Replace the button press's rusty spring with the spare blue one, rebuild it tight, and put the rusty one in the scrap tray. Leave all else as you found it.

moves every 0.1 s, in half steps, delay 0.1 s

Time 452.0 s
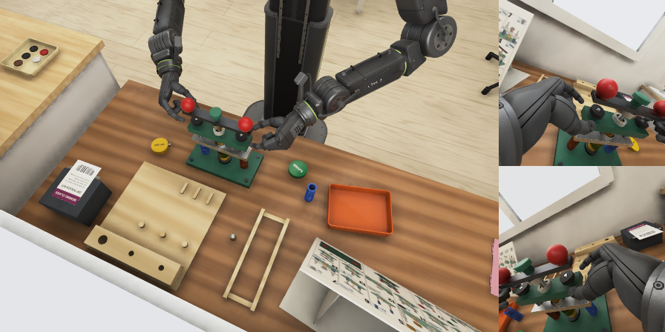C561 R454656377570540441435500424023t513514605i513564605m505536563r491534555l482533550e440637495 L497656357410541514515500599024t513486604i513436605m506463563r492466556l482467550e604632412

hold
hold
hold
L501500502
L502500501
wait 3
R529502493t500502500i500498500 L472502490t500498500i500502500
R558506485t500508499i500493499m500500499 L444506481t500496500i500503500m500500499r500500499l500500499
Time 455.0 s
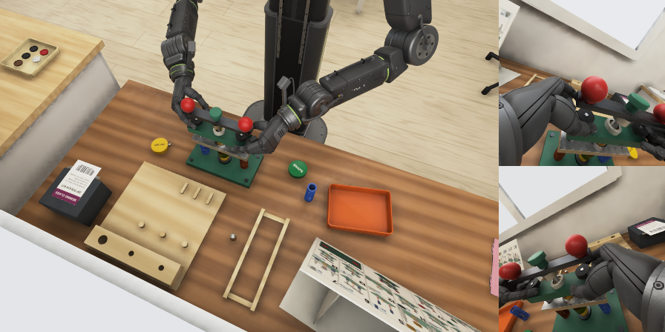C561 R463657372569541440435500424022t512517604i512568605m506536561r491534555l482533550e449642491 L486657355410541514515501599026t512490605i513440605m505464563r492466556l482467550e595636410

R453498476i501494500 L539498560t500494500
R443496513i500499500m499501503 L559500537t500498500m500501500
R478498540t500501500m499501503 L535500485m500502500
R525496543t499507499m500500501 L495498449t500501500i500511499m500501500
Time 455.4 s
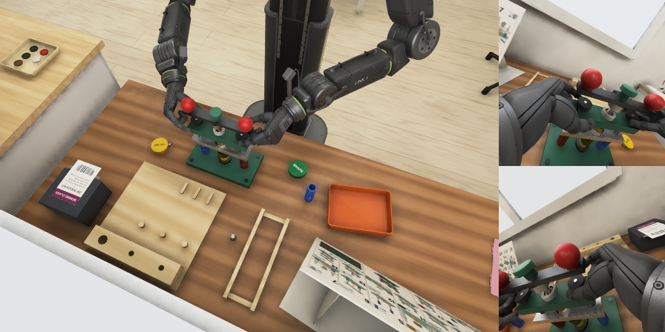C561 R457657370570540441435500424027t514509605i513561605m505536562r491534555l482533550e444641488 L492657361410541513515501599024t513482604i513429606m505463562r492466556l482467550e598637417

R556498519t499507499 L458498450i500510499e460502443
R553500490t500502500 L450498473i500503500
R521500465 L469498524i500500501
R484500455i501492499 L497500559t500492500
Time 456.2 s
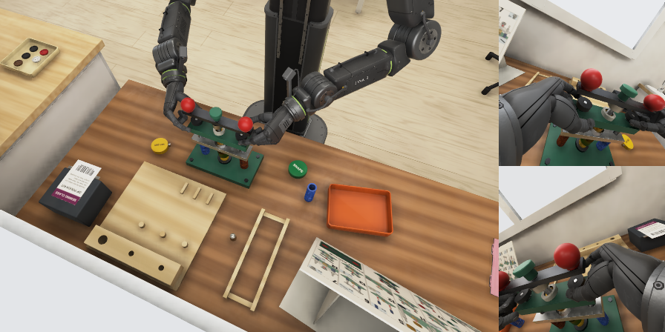C561 R457657370570540441435500424027t514509605i513561605m506536562r491534555l482533550e444641488 L492657361410541513515501599024t513482605i513429606m505463562r492466556l482467550e598636416

R556498519t499507499 L458498450i500510499
R553500490t500502500 L451500475i500504500
R523500464 L469500524i500500501
R484500455t500499500i501492499 L497500559t500492499i500498500
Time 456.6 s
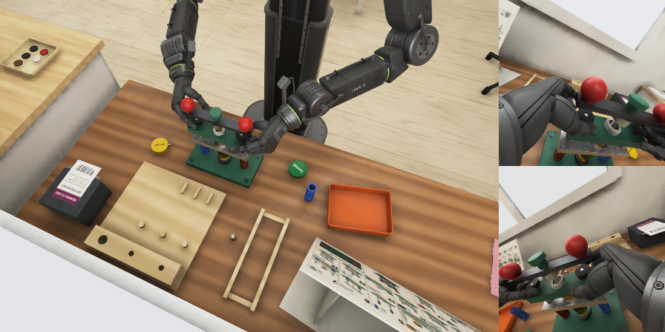C561 R463657372569541440435500424022t513517604i512567606m506537561r491534555l482533550e450642491 L486657355410541514515501599025t512489605i513440605m505464562r492466556l482467550e595636410

R453498476i501494499m499500502 L538498558
R443496513i500499500 L559498537t500498500m500503499
R478496540i500501500m500500503 L535498485t500500501m500502500
R525496543t499507499m500500501 L495498449t500501500i500511499e494486443
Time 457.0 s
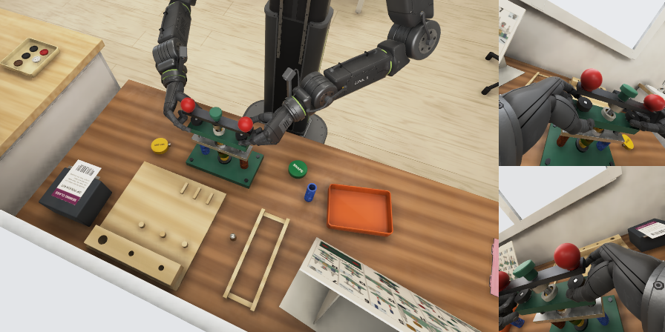C561 R457657370570540441435500424027t514509605i513561605m505536562r491534555l482533550e445641488 L492657361410541513515501599024t513482604i512429606m505463562r492466556l482467550e598637417

R556498519t499507500 L458498450t500501500i500510499e460502443
R553500490t500502500 L450500473i500503500
R523500464i500495500 L469498524i500500501m500499500
R484500455i500492500 L497500559t500492500
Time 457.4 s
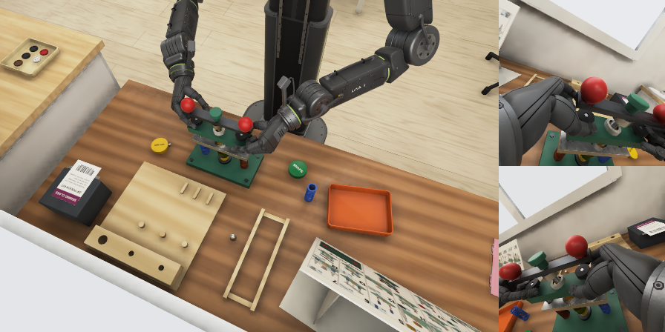C561 R463657372569541440435500424022t513517604i512567605m505536561r491534555l482533550e450642491 L486657355410541514515501599026t512490605i512439605m505464563r492466556l482467550e595636409

R450498479i500494500 L544498556t500493499i500499500
R429498515i500499500m500501503 L571498535t500498500m500502501
R437498533i500501500m500500502 L566498512m500502500
R455496526m500500501 L543498504i500510499
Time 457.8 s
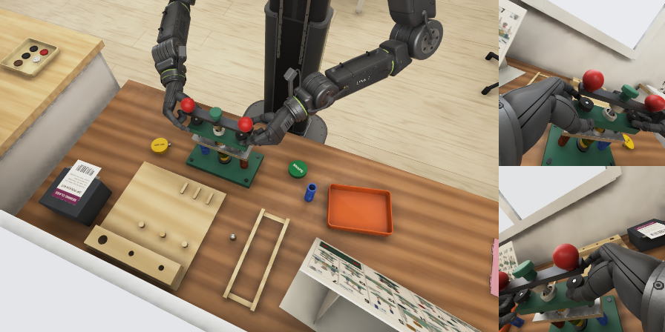C561 R456657370570540441435500424028t514508605i513561605m505536562r491534555l482533550e444641488 L493657361410541513515501599023t512482604i512431606m505463563r492466556l482467550e599636416

Rt498509499 Lt500501500
Rt499503500 Li500501500
hold
Rt500499500
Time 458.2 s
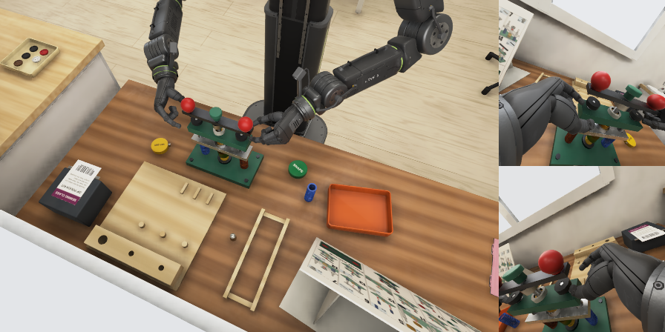C561 R452657372570540441435500424019t512517604i513562605m505536562r491534555l482533550e439638491 L496657361410541513515501599020t512483604i513438605m505464563r492466556l482467550e604633416

hold
L501498504
L501498504
hold
hold
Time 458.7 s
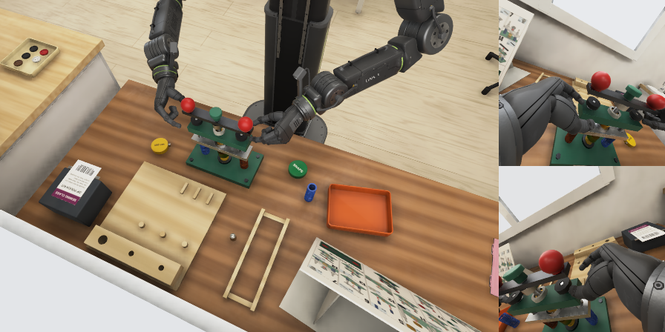C561 R452657372570540441435500424020t512517604i513562605m505536562r491534555l482533550e439638491 L497657362410541513515501599020t512483604i513438605m505464563r492466556l482467550e604633416

hold
R539498511 L473498472
R574498518 L447498449
R583498507 L433498451
R565498487 L441498478
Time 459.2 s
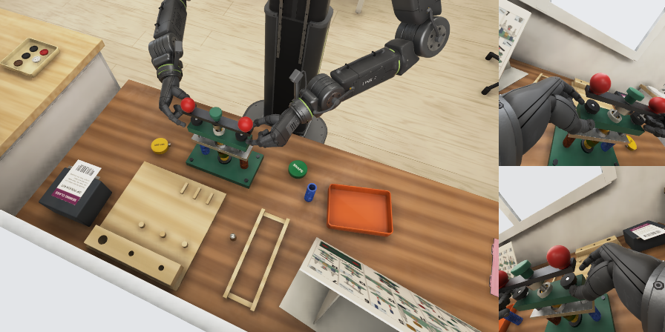C561 R457657373570540441435500424020t512517604i513562605m505536562r491534555l482533550e444640492 L493657358410541513515501599020t512483604i513438605m505464563r492466556l482467550e600634413

R523500464 L466498527
R483500455i501492499 L493498561t501492500
R453498476 L538500558
R443498513i500499500m500502504 L558498535t500499500m500502501
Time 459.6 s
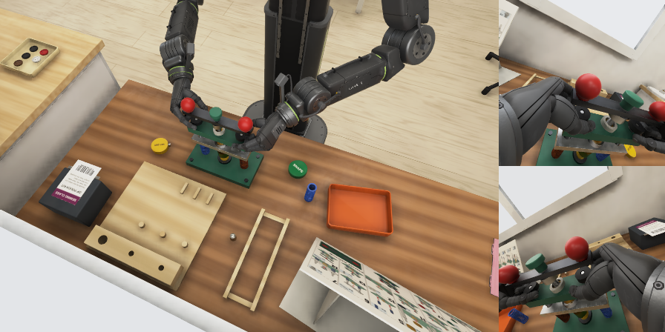C561 R462657370569540440435500424020t512517604i513563605m505535558r491534555l482533550e450642488 L487657358410541513515501599022t512484605i513438605m505461562r492466556l482467550e595637413

R478498540m500501502 L537500483m500501500e534476475
R526496545t499508500 L495498449i500512500
R558498518t500508500 L458498450i500511499
R555498490t500502500 L449498475i500504500
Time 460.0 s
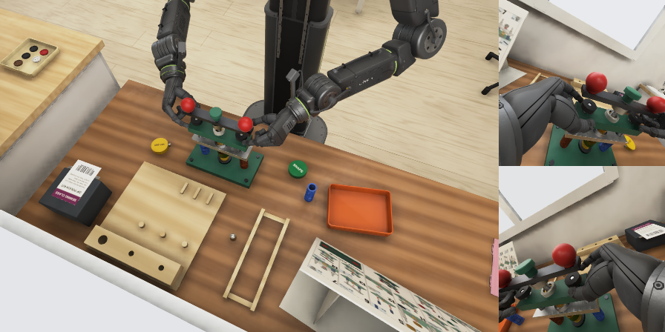C561 R458656373570540441435500424022t512515605i513562605m505537562r491534555l482533550e445640491 L492657359410541513515501599021t513483605i512436606m505463563r492466556l482467550e600635413

R522500462 L469498524i500499500
R484500455t500499500i501492500 L497498559t501493499i500498500
R453498476t500499500i501494500m500501503 L538498558
R443498513i500499500m500500503 L559498537t500499500m500502499
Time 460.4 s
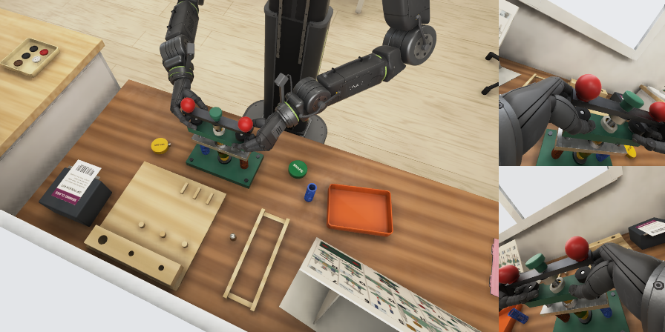C561 R462657370569540440435500424020t513517605i513562605m505536559r491534555l482533550e450642488 L487657358410541513515501599022t513484605i513438605m505461562r492466556l482467550e595637412

R476496540i500501500m500500503 L537500483m500501500
R526496545t498507499m500500501 L495498449i500512499
R556496519t499508499 L458498450i500511499
R555500490t500502500 L449498475i500503500
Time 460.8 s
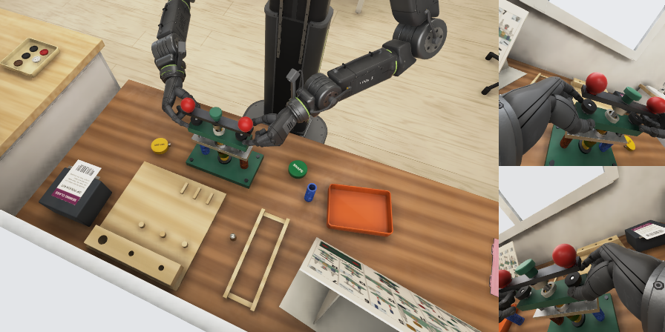C561 R458656373570540441435500424022t513515605i513562606m505536563r491534555l482533550e445640491 L492657359410541513515501599021t513483604i512436605m505463562r492466556l482467550e600635413

R520500463 L469498524i500499501
R484500455i500492499 L497500559t500493500
R453498476i500494499 L538498560i500499500
R443496513i500499500m500501503 L559500537t500499500m500502499
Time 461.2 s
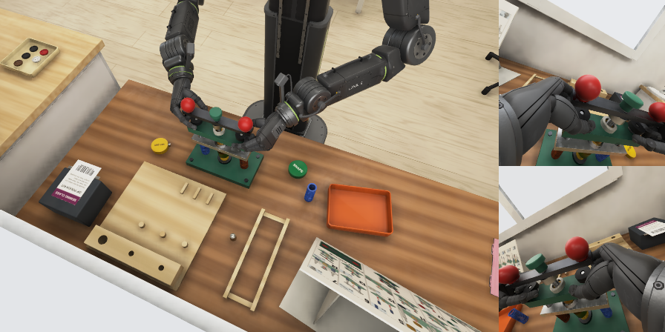C561 R462657370569540440435500424020t513517605i513563605m505536558r491534555l482533550e450642488 L487657358410541513515501599023t512484605i513438606m505461562r492466556l482467550e595637412

R476496540m500500503 L535498485m500502500
R525496543m500500501 L495498449i500513499m500501500
R558498518t499507499 L458498450i500511499e460502443
R555500490t500502500 L451498475i500504500
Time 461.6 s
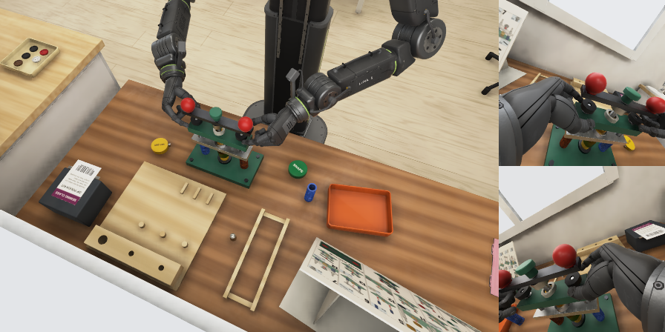C561 R458656373570540441435500424021t513515605i513562605m505536562r491534555l482533550e445640491 L492657359410541513515501599021t512483605i512436605m505464562r492466556l482467550e599635413

R521500465 L469498524i500499500
R483498455i501492500 L497498559t500493499
R453496476i501494500 L538498560t500495499m500500501
R443496513i500499500m500501503 L561498538t500499500m500501501
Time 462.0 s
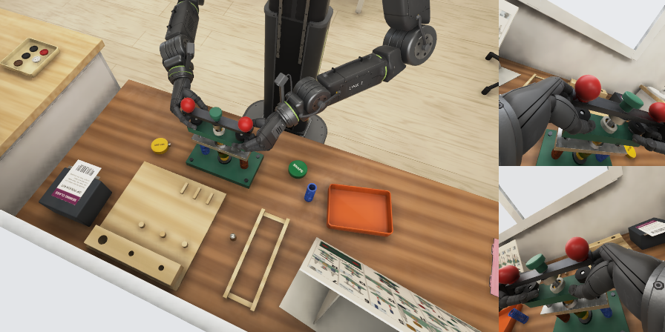C561 R462656370569540440435500424020t513517605i513562605m506536558r491534555l482533550e450642488 L487656358410541513515501599022t512484605i513438605m505461562r492466556l482467550e595637412

R474498539i500501500m500501503 L540498488m500501500
R519496542t498507499m500500501 L502496456i500512500
R547496519t499507499 L466496454i500511499
R546498495t500502500 L457498475i500504500
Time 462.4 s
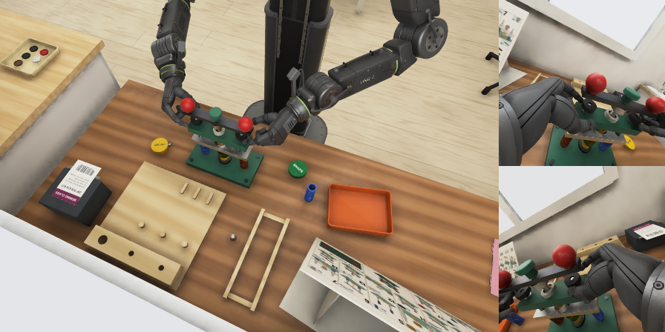C561 R458656373570540441435500424021t513515605i513562606m505537563r491534555l482533550e445640491 L492656359410541513515501599021t512483605i512436605m505463562r492466556l482467550e600634413

R517498472 L475498514i501500500
R485498465t500499500i500494499 L498498542i500498500
R458498485i500495499 L531498541t501496499
R450498513i500499500 L552500520t500499500
